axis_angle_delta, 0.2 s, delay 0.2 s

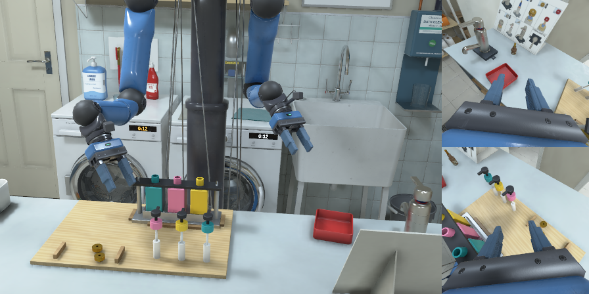R 614 -153 177, 45 53 -72, 79 -60 6, 55. L 408 337 231, 70 43 -57, 53 -85 0, 45. Base. Camera 1687 179 698, -93 -6 -35, -8 100 3

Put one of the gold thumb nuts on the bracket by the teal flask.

right position: 4.2 -4.6 -6.9; rotation: 0.31 -0.21 -0.92 20.5
left position: 0.0 0.0 0.0
base: 0.0 0.0 0.0
